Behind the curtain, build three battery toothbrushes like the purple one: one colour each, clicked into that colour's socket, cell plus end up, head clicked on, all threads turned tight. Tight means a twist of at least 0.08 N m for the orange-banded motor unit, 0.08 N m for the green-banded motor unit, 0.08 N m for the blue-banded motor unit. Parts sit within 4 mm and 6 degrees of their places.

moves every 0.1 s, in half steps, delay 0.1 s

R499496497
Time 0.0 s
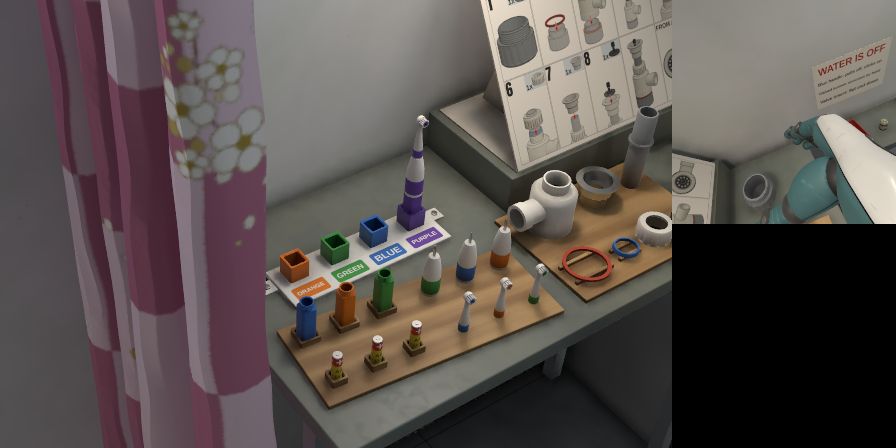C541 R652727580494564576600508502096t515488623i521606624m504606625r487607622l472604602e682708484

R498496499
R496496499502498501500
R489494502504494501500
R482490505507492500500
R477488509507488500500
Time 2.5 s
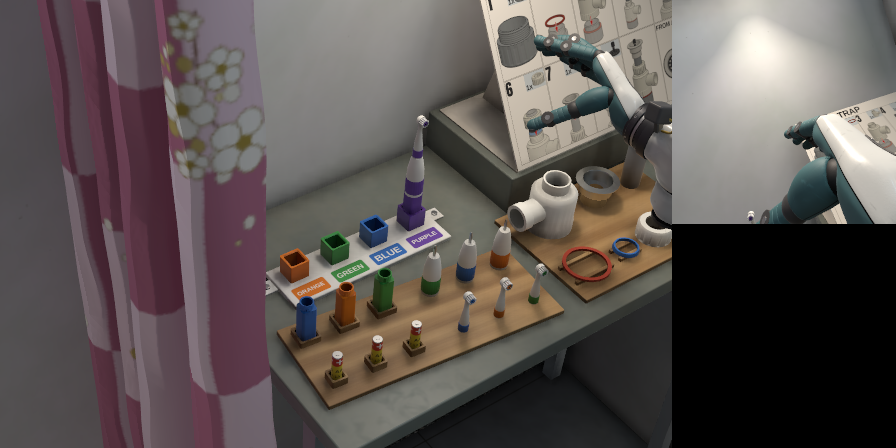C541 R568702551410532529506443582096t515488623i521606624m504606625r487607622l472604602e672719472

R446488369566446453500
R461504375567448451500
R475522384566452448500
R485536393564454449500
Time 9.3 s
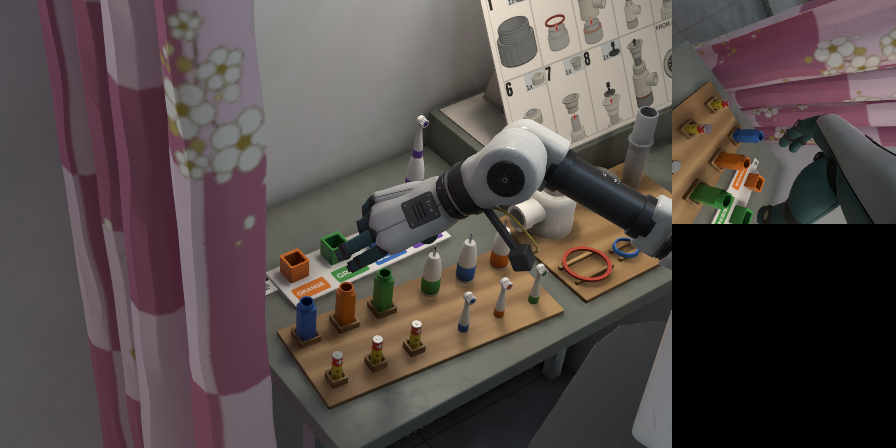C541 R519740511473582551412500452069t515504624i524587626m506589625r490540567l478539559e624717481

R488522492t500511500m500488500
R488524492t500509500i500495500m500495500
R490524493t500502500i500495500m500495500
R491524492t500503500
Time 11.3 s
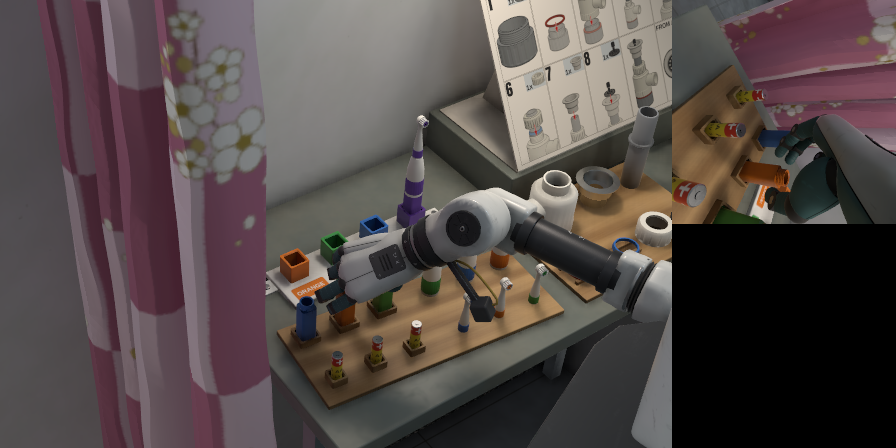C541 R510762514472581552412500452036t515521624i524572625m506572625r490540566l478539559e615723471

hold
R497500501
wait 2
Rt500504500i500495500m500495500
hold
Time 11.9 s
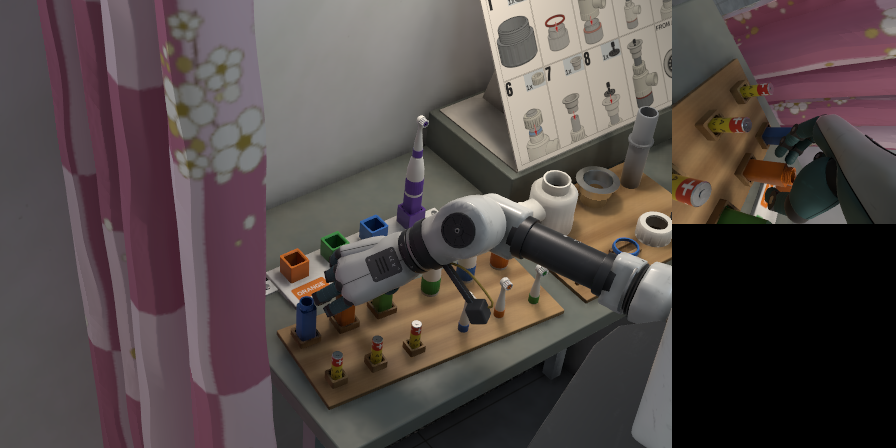C541 R510764515471581552412500452036t515521624i524572625m506572625r490540566l478539559e613723471

Rt500504500i500495500m500495500
Rt500503500i500495500m500495500
Rt500503500i500495500m500495500
Rt500503500i500495500m500495500
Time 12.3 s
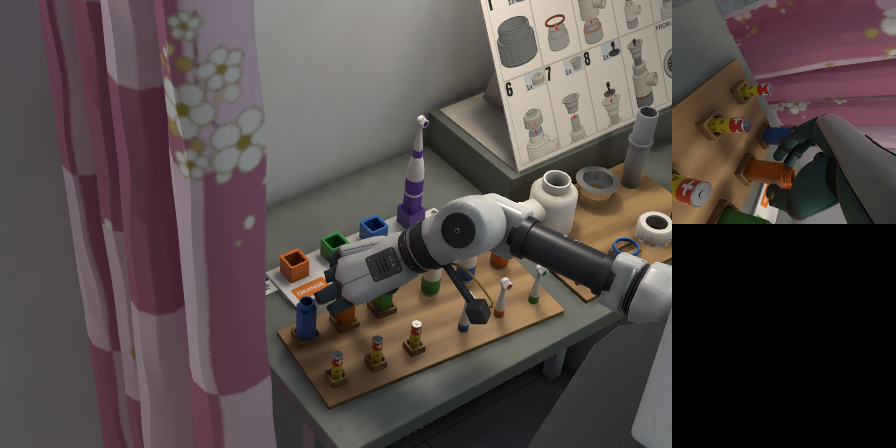C541 R510764515471581552412500452025t515526624i524566625m506566625r490540566l478539559e613723471

Rt500503500i500495500m500495500
Rt500499500i500494500m500494500
Rt500505499i499497499m500498499
Rt501513497i499496498m500496497r500500497l501501498
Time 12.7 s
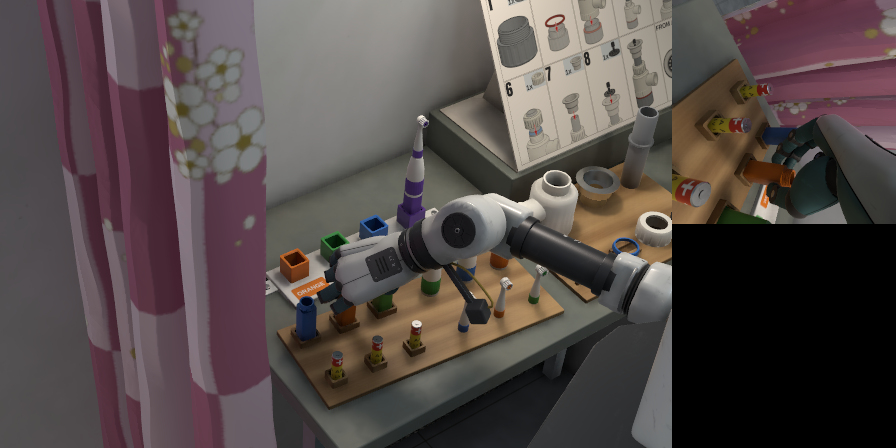C541 R510764515471581552412500452019t515526624i524561626m506561626r490540566l478539559e613723471

Rt501520494i499495497m500495496
Rt501518495i499493498r500500497l501500497
R498488499i498491497m500492497r500500497l500500498
R498472499m499491497l500500498
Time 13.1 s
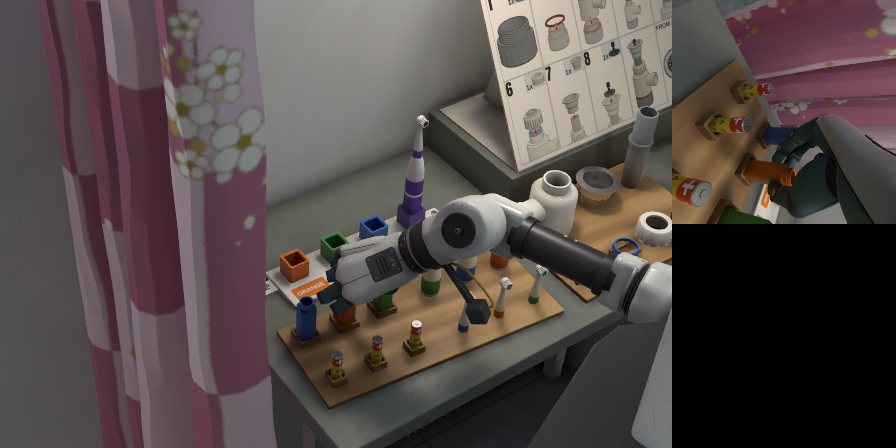C541 R510764515471581552412500452017t515529624i524562625m506562625r490541563l479540557e613723471

R490456510500498500500r500500497l500500498
R478448526500496500500
R461450546500494500500r500500497l500501498
R449458565500492500500
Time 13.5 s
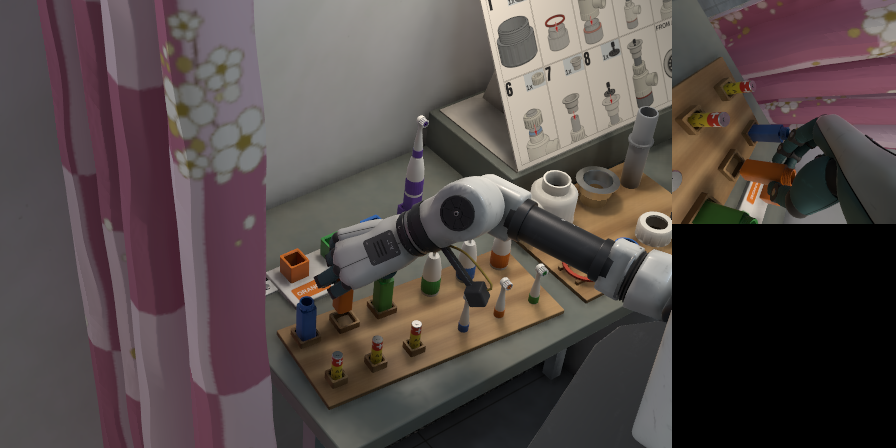C541 R508757518471581551413500451017t515529624i523561625m506561625r490540560l479540554e612722474

R442472574500492500500r500501498l500501498
R440484578500492500500
R449500565500494500500
R465512544502494501500r499501499l500501499
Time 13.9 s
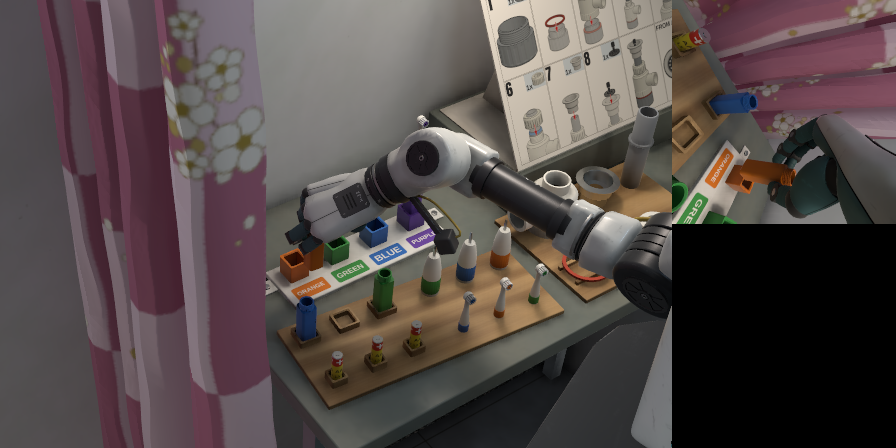C541 R497752533468581549416500446017t515529624i523561625m506561625r491541557l478541552e597715484

R483518522
R494508506
Rr500501499
hold
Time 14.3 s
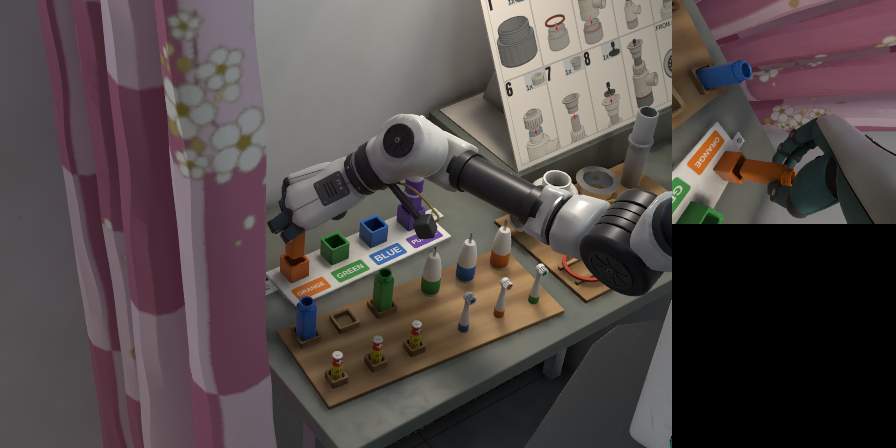C541 R492755540467581549417500444017t515529624i523561625m506561625r490542556l478542551e590712487

hold
R499502497
R499506497500498500500
R499510497
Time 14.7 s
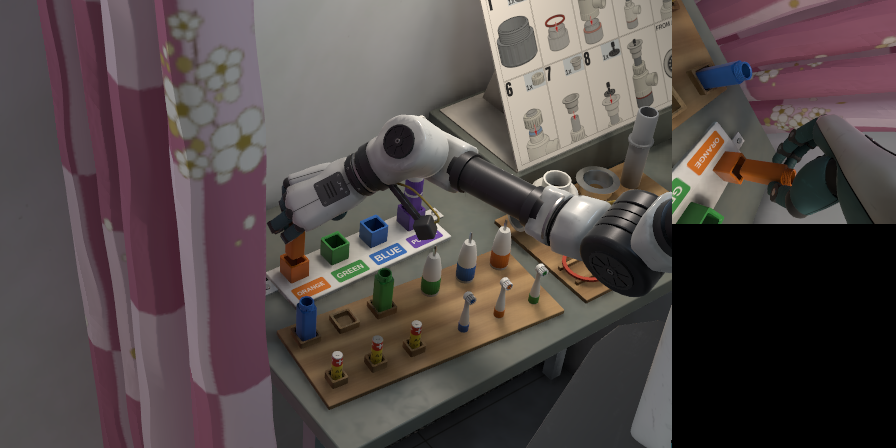C541 R492755539466580549417500444017t515529624i523561625m506561625r490543556l478542551e590712487

R501512498
R501514498
R502512497
R501506496
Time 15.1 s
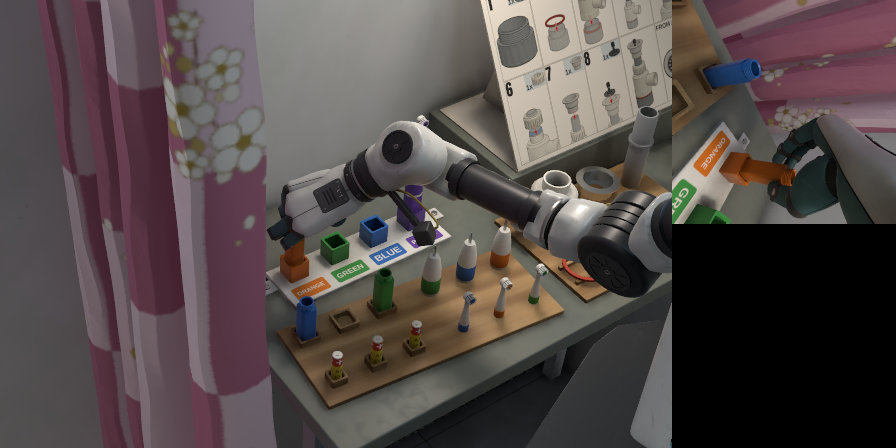C541 R492758540466581549418500443017t515529624i523561625m506561625r490543556l478542551e589712486

hold
hold
hold
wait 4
R501504498t502525492i499487496m500488495
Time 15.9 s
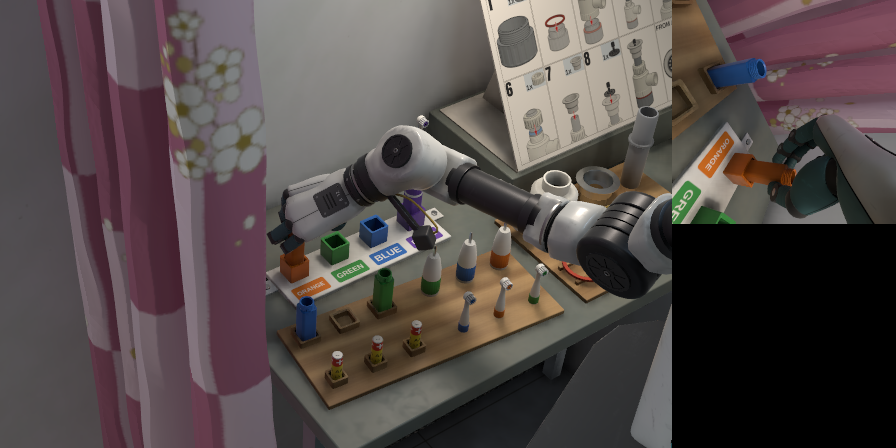C541 R492760539466580549418500443017t515529624i523561625m506561625r490543556l478542551e589712486

R501512498501500498500t503529489i498485495m500486494
R502518497t503530488i498484494m500485493
R502522497
R502520497
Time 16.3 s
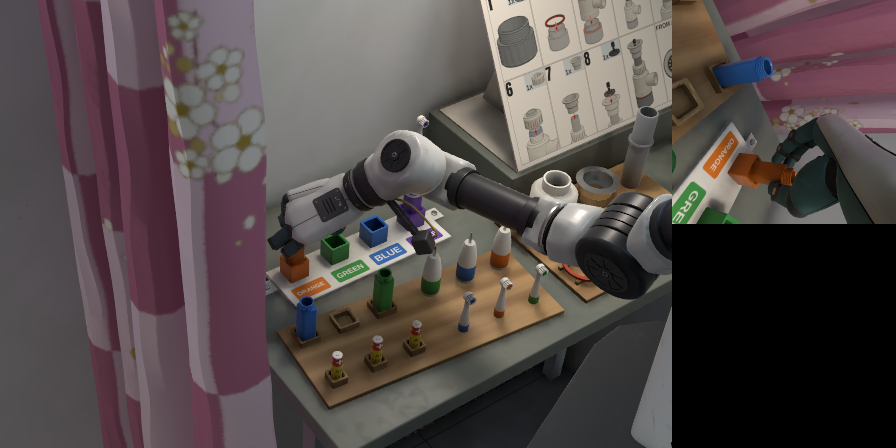C541 R492762539466580549418500443016t515530624i524560625m507561625r490543556l478542551e588712486

R505522496
R508528496
R508532496
R505530496t506530488m498484493
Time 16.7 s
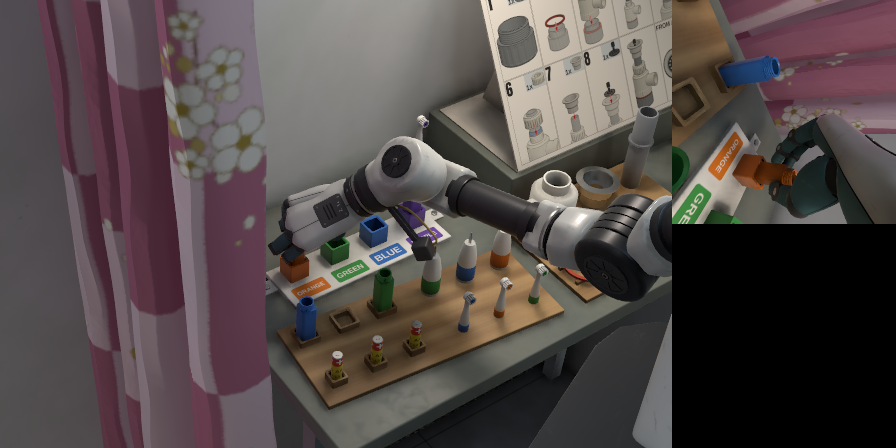C541 R492764539466580549418500443016t514530624i524560625m508561625r490543556l478542551e587712485

R508526496
R509526494t505530488m498485493
R508526496
hold
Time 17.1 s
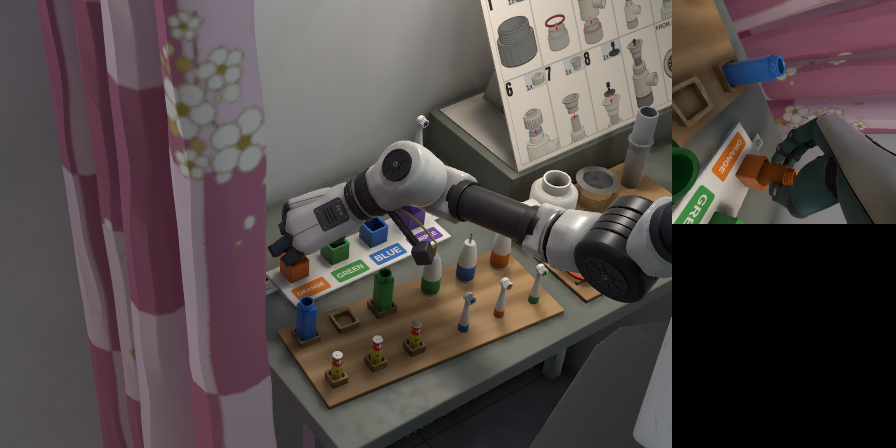C541 R492765539465579550418499443016t513529624i524560625m507561625r490543556l478542551e587712485

hold
R504512498t503516496i498492498m499492497
R501500498t501500500i500499500m500499500
R501498498499500497500t500498500i500502500m500502500
R502496497t500496500i501504500m501504500
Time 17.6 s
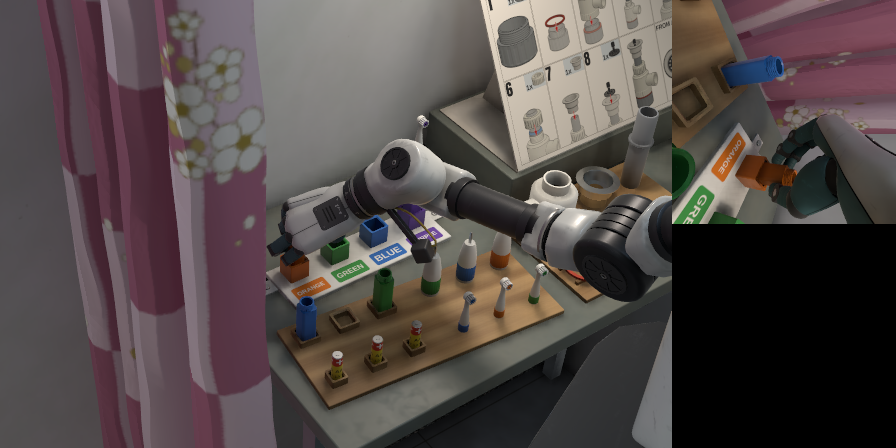C541 R492765539466580549418500443019t513527624i524561625m506561625r490543556l478542551e587712485

R511482488t500492500i500511500m500511500r500499502l500499501
R516464477t501493500i500512500m500511500r500497503l500500503
R524452468t501497500i499507500m500507500r500498506l500499504
R533452462500502500500t501500500m500501500r500499504
